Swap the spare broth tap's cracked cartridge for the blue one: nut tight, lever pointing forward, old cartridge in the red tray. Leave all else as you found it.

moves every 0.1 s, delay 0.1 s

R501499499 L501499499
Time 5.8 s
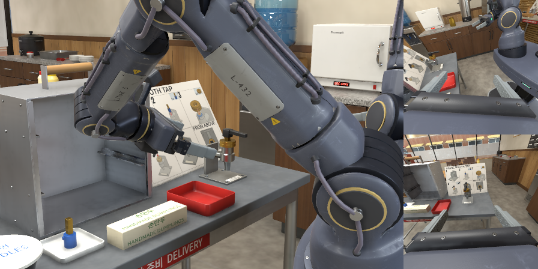C514 R601559544426527561564500577110e616471505 L497558478571538559554524419110e493489393

B500497499
B501489496
B503479493
B504469489
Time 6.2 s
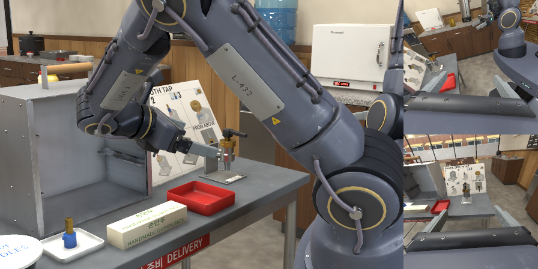C514 R604559546426527562564500577110e618470506 L499558481572538559553524419110e494489396

R501501502 B505460486
B506451483
L501500501 B506443480
B506439478
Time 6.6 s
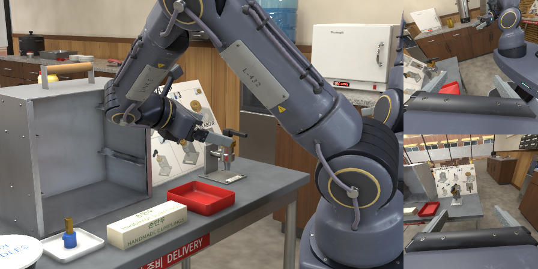C514 R616559563429527565568500574110e627470520 L509558502574538555550524417110e499489415

B507436477
B507434477
R501500500 B507434477
B507436478
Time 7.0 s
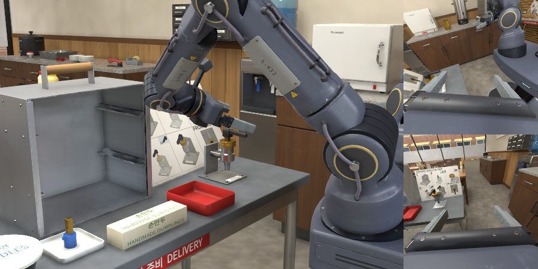C514 R637559587434527570573500569110e645470543 L526558534578538550544524413110e510489447

B507439478
B506444480
B505451483
B505459486
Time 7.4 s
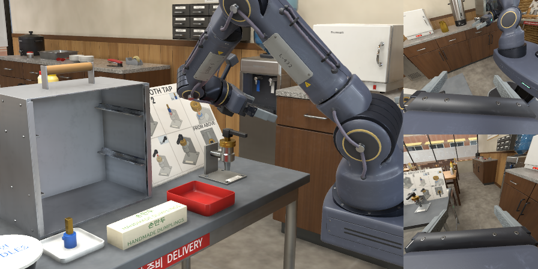C514 R658559608438527574577500564110e663471564 L543558562581538545538524411110e522489476

B504469489
B503478492
B501489496
hold
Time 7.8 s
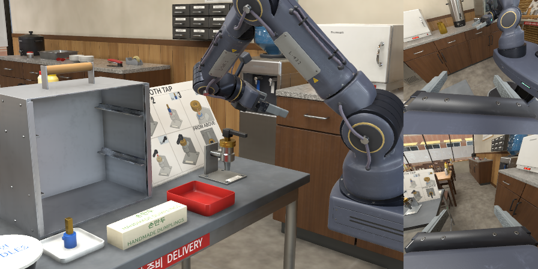C514 R668559617441527576579500562110e674470574 L552558574582538542535524410110e529489492

hold
hold
hold
hold
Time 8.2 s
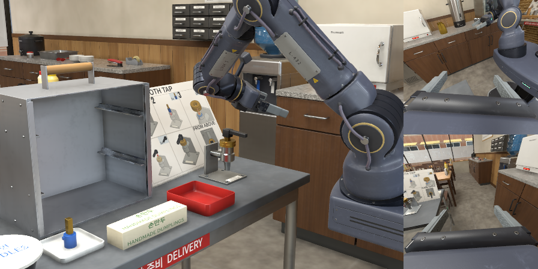C514 R668559617441527576579500562110e674471575 L552558574582538542535524410110e530489493

hold
R499500499500499500460 L499500499500500501460
R494500497498495498460 L491501498497501506460
R487501495495490496460 L482503497495503511460
R481501493493486494500 L473504496493504516500
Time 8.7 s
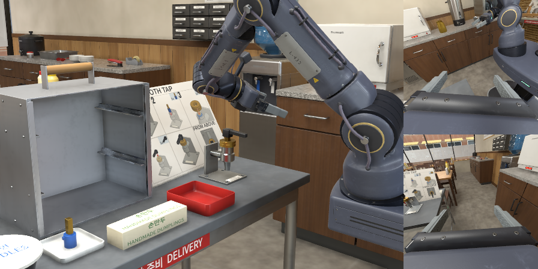C514 R667559617439529573577500564110e674470571 L550559574581541541534523409110e530489493

R475502493492483492500 L467505497492505519464
R470501495492482490460 L465505496492506520500
R466501496492482489472 L464505495492506520500
R459502498493482488500 L462505495492507521500
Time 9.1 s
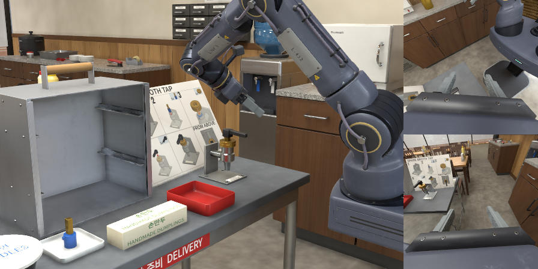C514 R656560614427543553559501580070e672469551 L537561573570565530521521404068e533487496

R454503501495484489500 L462504495493507521500
R450504502496487491500 L461503494494508521500
R449505501496490492500 L462503493494508521500
R447506499497493494500 L461503494494509522500
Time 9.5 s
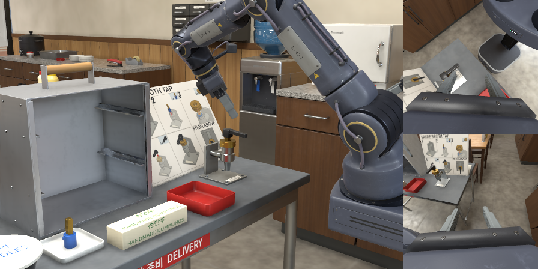C514 R637561615426560531539500592056e673470544 L520563571549586515505515401068e535487502

R448507498498495495500 L461503494495510522500
R448507497499497496500 L462502495496510522500
R448506495499498497500 L464501496496510521500
R448506493499499498500 L471501497497509517500
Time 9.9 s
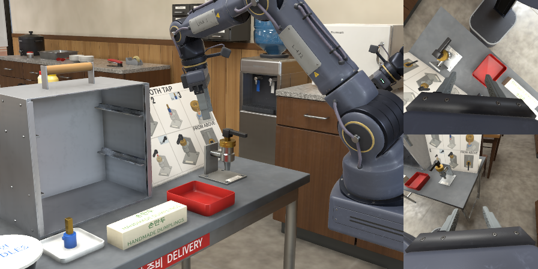C514 R614565616430567523531500595056e678470551 L503564569520598504488506401068e537487506

R449506492499500498500 L479500498498507512500
R448506489499501498500 L489500498499504507500
R450505487499502499500
R457503488499502500500
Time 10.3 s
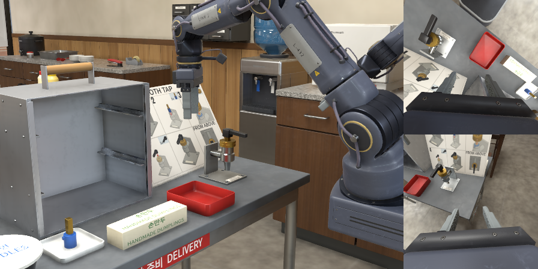C514 R591568613433571522531500595056e677470570 L493565568502600499477500403068e538487508

R463503488499502499500
R466503488499503499500
R461503485500504499500
R454503483500504500500e456512535
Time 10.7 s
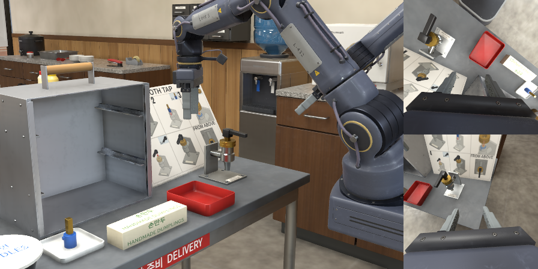C514 R574569608434572524535501594056e669473588 L493565568501600499477500403068e538486508

R451504481500505500500
R453503480500507500500
R453503479501508501500
R453504479501510502500
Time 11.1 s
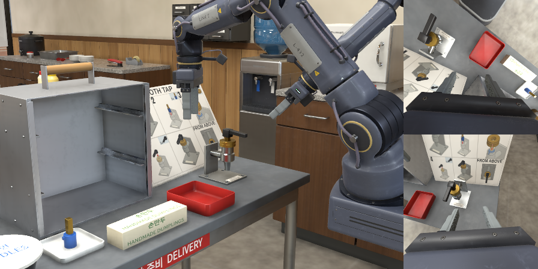C514 R553571601437572529542501591056e648479601 L493565568501600499477500403068e538486508

R454505480501512502500
R457506483502514502500
R467507490503514503500
R480506497502513503500
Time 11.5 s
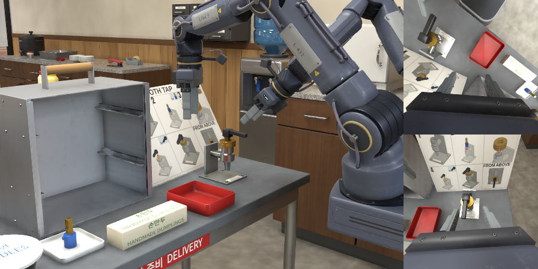C514 R532573593442570541558500582056e621487602 L493565568501600499477500403068e538486508

R492503501501508502500
R499501501
hold
hold
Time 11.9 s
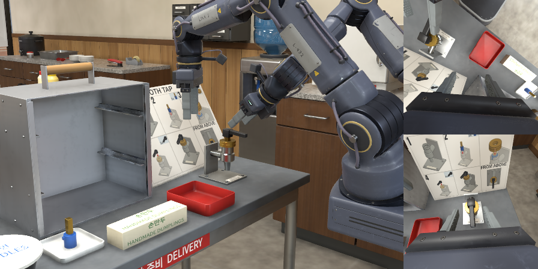C514 R527575592446568550568500574056e612491599 L493565568501600499477500403068e538486508

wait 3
R502498500 L502499500
hold
hold
L501499499
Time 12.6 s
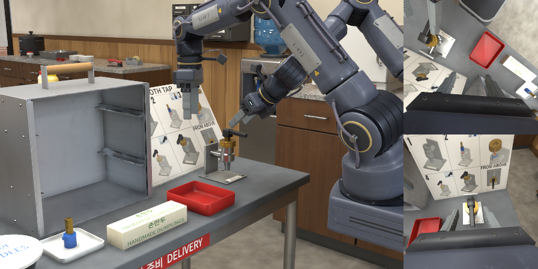C514 R527575593446568549567500574056e613491599 L493565568501600499477500403068e538486508

hold
R497504503
R490512509500501500500
R486518514
R486519515
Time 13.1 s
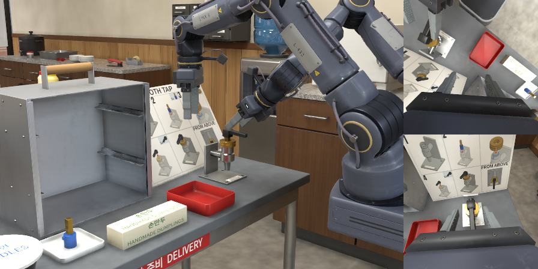C514 R524579595446568550568500574056e610493600 L493565568501600499477500403068e538486507

R488516512
R490512509
R494507506
hold
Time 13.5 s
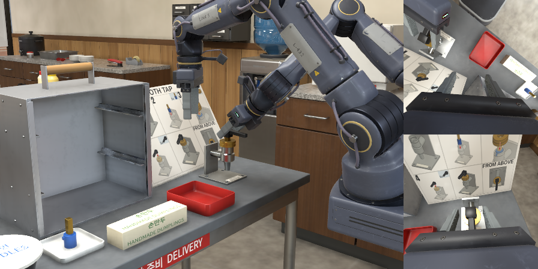C514 R519585600446568550568500573056e605498602 L493565568501600499477500403068e538486507

hold
hold
R501499499500500500460
R501499500500500500460
R501499500500500500460
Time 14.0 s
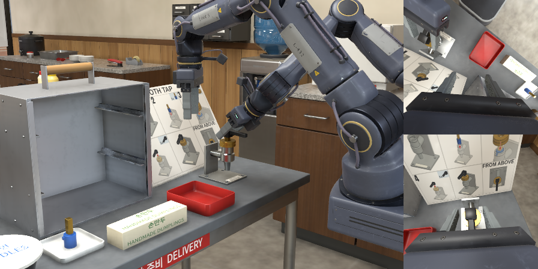C514 R518586601446568550568500573056e605499602 L493565568501600499477500403068e538486507

R501499500500500500460
R501500499500500500465
hold
hold
hold
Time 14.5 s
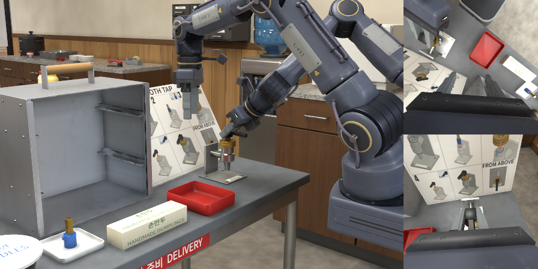C514 R518586601446568550568500573024e605499602 L493565568501600499477500403068e538486507

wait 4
R501491500
R501482499
R501478499500499501500
R501481500500496501500
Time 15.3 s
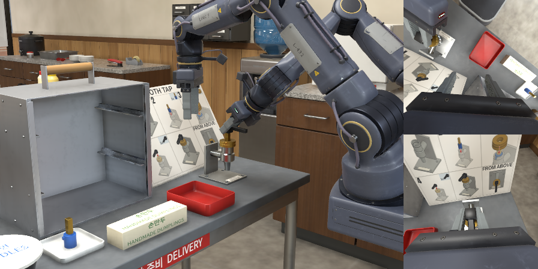C514 R518581600446568550568500574024e607497602 L493565568501600499477500403068e538486507

R507488502499489500500 L501499500
R514494503497482500500
R525502506497478500500
R534509508497478499500 L503499502500502501500
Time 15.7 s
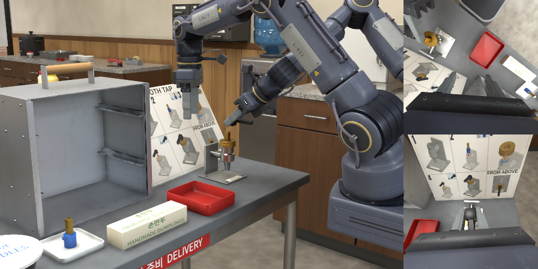C514 R522577601437569536552502585024e616493605 L493565568501600499477500403068e538486507

R540514510498480499500 L511502511501508501500
R544517512499483500500e542502522 L520505521501516501500
R543520513500488500500e538509524 L528507530500524501500
R544522516501494500500 L534507537500531501500
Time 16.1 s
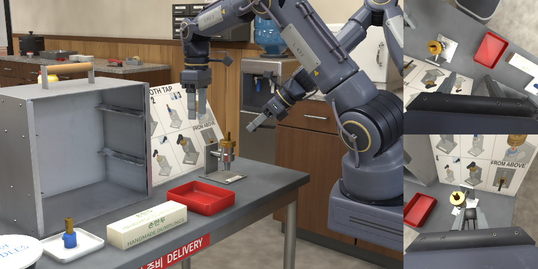C514 R540584606430570517527503596024e635491614 L499566574500600500461500408068e539486509

R542522517501499501500 L534509538500536500500
R541521517502503501500 L533512538501540500500
R533517514503505501500 L531516536501543500500
R524511510503505501500 L527517531500544500500
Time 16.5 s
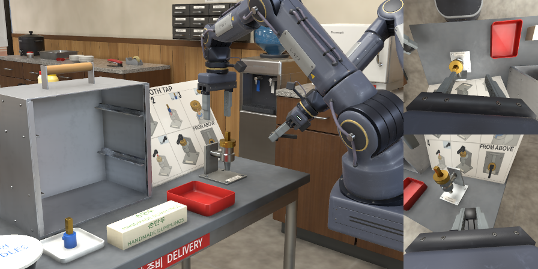C514 R557593613430569518526501597024e650498624 L513571591500600500418500443068e540490519

R513505505501504501500 L518517521500537500500
R504501501 L509513510501525500500
L503507502501513500500
L501502499500504500500
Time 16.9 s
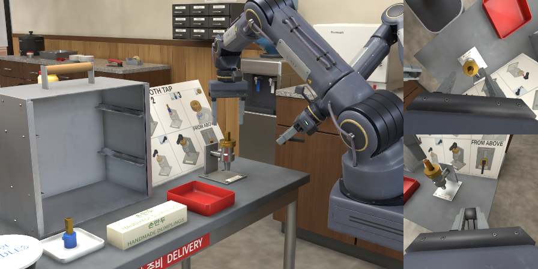C514 R562595615430568522530500595024e655502627 L520578599500600500401500488068e539496526

hold
hold
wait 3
R500499498 L499499498
hold
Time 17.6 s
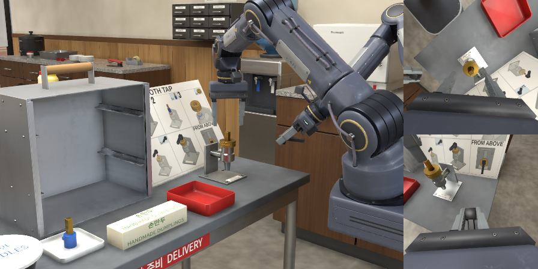C514 R562595615430568522530500595024e655502627 L520578599500600500401500489068e539496526

hold
R500499499
hold
L501499499500507500500
L501500499500518500500
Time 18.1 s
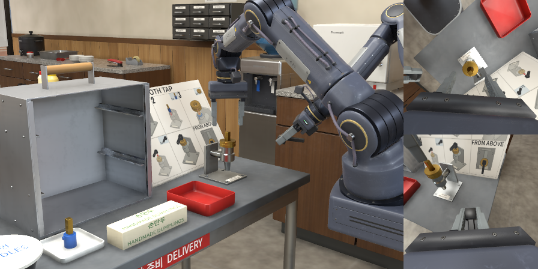C514 R562595615430568522530500595024e655502627 L520578599500600500400500490068e539496526

L501507498500528500500
L501518498500535500500
L501525498501533500500
L501526498500524500500
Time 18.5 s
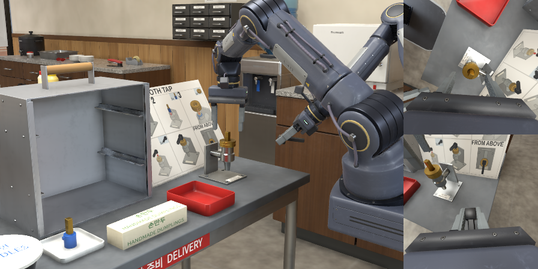C514 R562595615430568522530500595024e655502627 L520583599500600500406500534068e536498526

L501522499500516500500
L501519499500510500500
L500512499500506500460
L500504499501502500460
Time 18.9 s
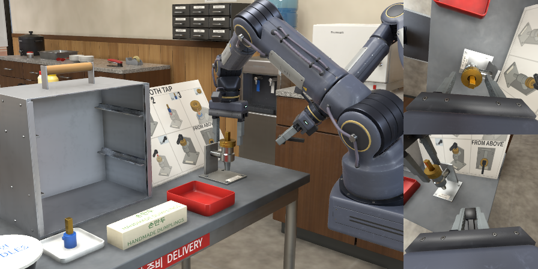C514 R562595615430568522530500595024e655502627 L520593598500600500416500554068e533503527

L500500499501500500460
L500499499500500500460
L501499499500500500460
L502499498500500500490
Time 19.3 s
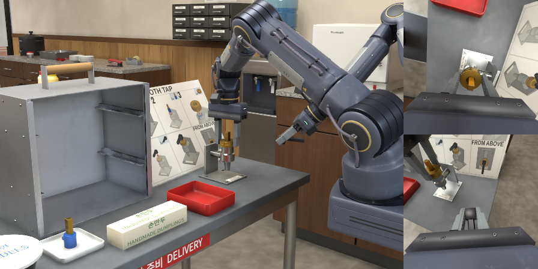C514 R562595615430568522530500595024e655502627 L520593599500600500416500555049e532503527

L502499498500500500490
L502499498500500500490
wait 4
L501499499500478500500
L501499499500456500500e506498505
L501499499500447500500
L500499499500448500500
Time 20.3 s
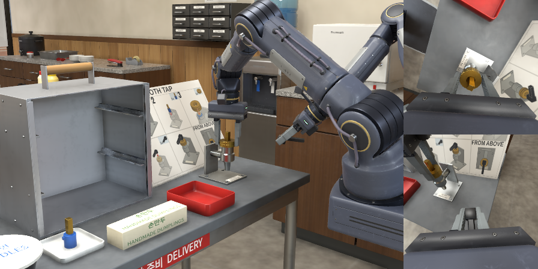C514 R562595615430568522530500595024e655502627 L520593599500600500403500525049e534502528

L500499499500449500500
L500499499500448500500
L499499499500447500500
L499499499500449500500
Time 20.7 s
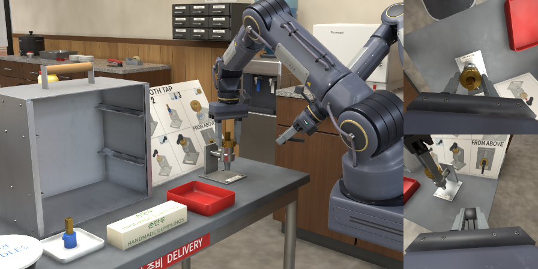C514 R562595615430568522530500595024e655502627 L520593599500600500414500449049e539500530

L499499499500448500500
L499499499500447500500
L498499498500448500500
L498499498500448500500
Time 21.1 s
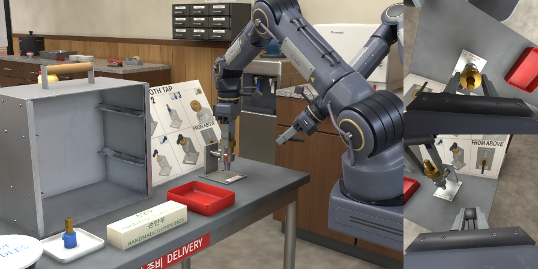C514 R562595615430568522530500595024e655502627 L521593599500600500474500403049e545498533

L498499498500447501500
L498499497499447501500
L498499497499448501500
L498499496499448501500
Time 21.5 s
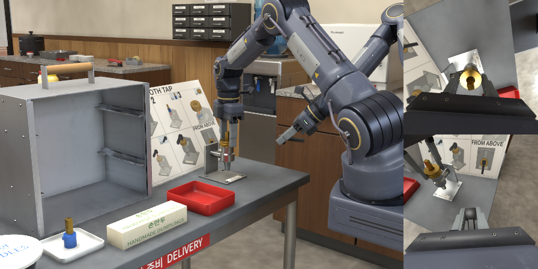C514 R562595615430568522530500595024e655502627 L521593599500600500550500413049e550497537

L499499496499449500500e510500507
L499499496499452500510
L499499496499471500509
L499499496499491500500
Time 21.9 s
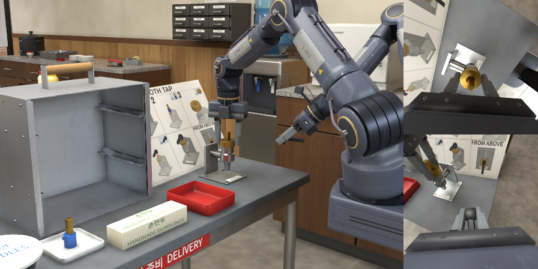C514 R562595615430568522530500595024e655502627 L520593599500600501596500471049e556496540

L500499496499501500500
hold
hold
hold
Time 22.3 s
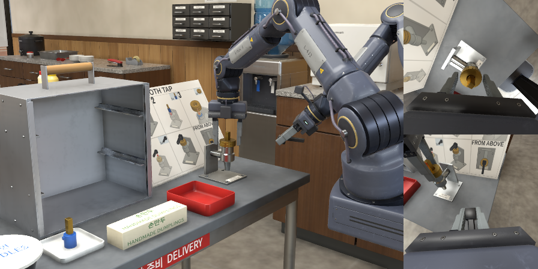C514 R562595615430568522530500595024e655502627 L520593599500600500598500479058e556496540

hold
hold
L500500499500523500500
L500500499500546500500
L500499499500553500500
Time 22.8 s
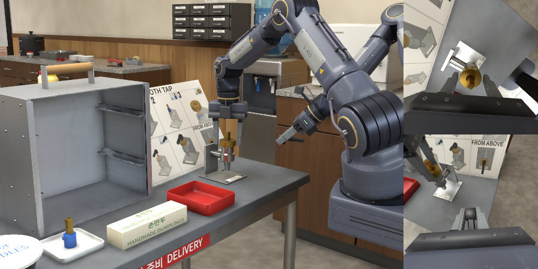C514 R562595615430568522530500595024e655502627 L520593599500600499594500465058e555496540

L500499498500555500500
L500499498501555500500
L500499499501555500500
L500499499500555500500
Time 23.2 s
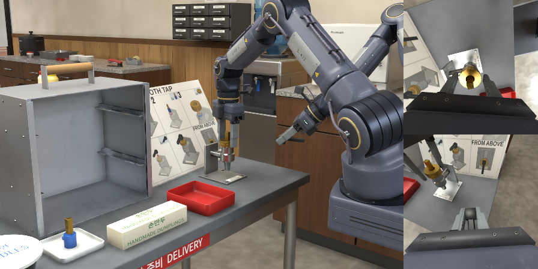C514 R562595615430568522530500595024e655502627 L520593598499600500539500408058e549496536

L500499499500555500500
L500499499500556500500
L501499499500554500500
L501499499500554500500
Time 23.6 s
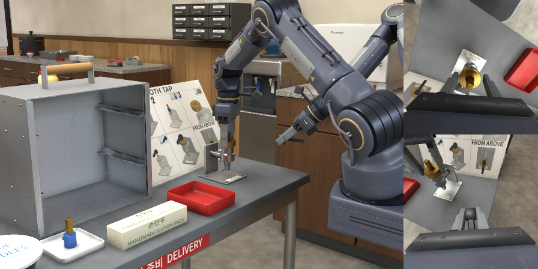C514 R562595615430568522530500595024e655502627 L520593598500600500457500410058e543498533

L500499499500555500500
L500499499500554500500
L500500499500555500500e485510494
L500500499500555500500
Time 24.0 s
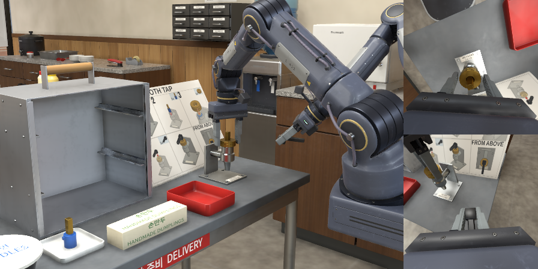C514 R562595615430568522530500595024e655502627 L520593599500600500405500469058e538500530

L500499499500555500500
L501499499500555500500
L501500499500555500500
L501500499500554500500
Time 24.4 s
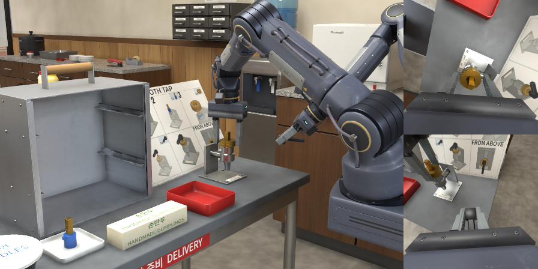C514 R562595615430568522530500595024e655502627 L520593599500600500413500550058e532504527

L500499499500555500500
L500499499500555500500
L500500499500556500500
L501500499500556500500
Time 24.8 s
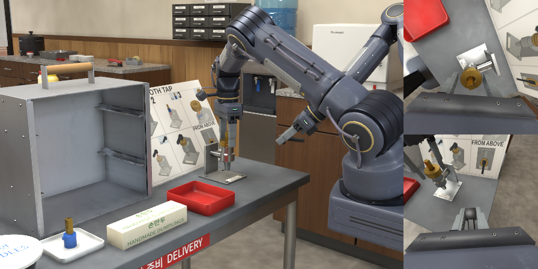C514 R562595615430568522530500595024e655502627 L520593599500600500477500597058e528507526

L501499499501554500500e489511495
L500499499501554500500
L500499498500550500460
L500499499500531500460
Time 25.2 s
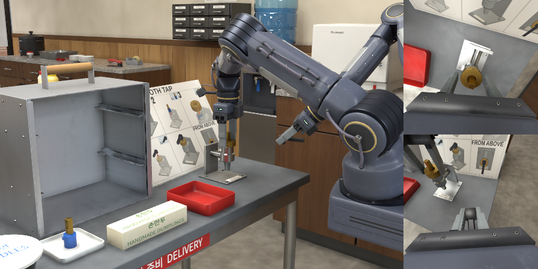C514 R562595615430568522530500595024e655502627 L520593599500600500556500583058e524511524

L500499499500509500460
L500500499500496500500
L501500499500490500500
L499499498500472500490
